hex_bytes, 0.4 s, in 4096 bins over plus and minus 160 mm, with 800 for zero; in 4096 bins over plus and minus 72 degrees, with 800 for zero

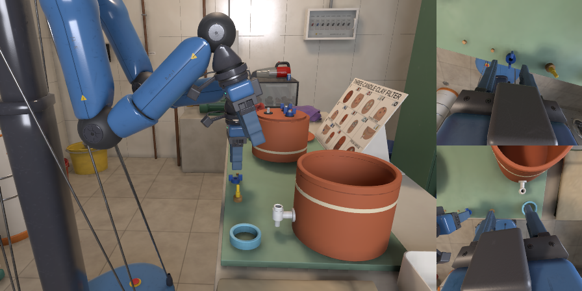R 75 196 627, 35 94 1, 13 -4 -99, 62. L 49 344 829, 0 100 0, 6 0 -100, 48. Base. Camera 1223, 0 33 94, 100 1 0

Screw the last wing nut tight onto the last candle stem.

8008008008008008005817CF83187E8057FF7EE7D4800800800
